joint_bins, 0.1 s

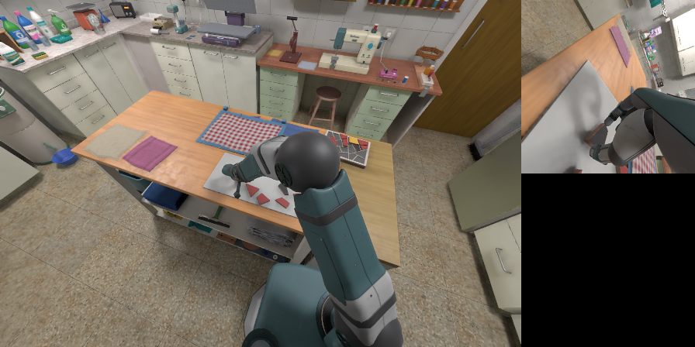R joints -51 40 107 -10 -33, 443 471 40, 37 -6 -93, 23 97 2, 23, tips 15 20 125, 15 73 125, 6 43 74. Torso joints 670. Base. Head 19 53. Camera 10 198 733, 57 20 -80, 33 -94 0

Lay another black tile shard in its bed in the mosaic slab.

128 130 127 126 125 61 128 128 128 128 128 128 128 128 128 128 128 128 128 128 128
